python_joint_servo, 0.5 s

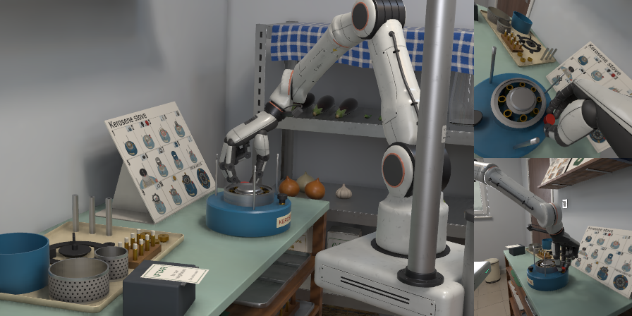R joints 20 22 103 29 62 -116, 622 -62 99, 0 0 -100, 61 79 -1, 22, tips 21 46 176, 33 89 178, 9 88 178, -14 61 79, -31 60 72. Torso joints 457. Base. Camera -789 1433 607, 68 -70 -21, -72 -70 2
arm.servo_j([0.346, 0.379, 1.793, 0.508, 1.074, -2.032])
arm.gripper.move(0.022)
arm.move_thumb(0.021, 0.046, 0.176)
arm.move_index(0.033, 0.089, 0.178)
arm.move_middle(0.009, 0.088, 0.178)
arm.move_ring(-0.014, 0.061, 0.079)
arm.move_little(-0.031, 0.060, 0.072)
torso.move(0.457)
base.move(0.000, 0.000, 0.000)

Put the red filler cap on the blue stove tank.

arm.servo_j([0.325, 0.279, 1.945, 0.671, 0.789, -1.737])
arm.gripper.move(0.007)
arm.move_thumb(0.022, 0.056, 0.173)
arm.move_index(0.032, 0.083, 0.176)
arm.move_middle(0.008, 0.083, 0.176)
arm.move_ring(-0.014, 0.062, 0.079)
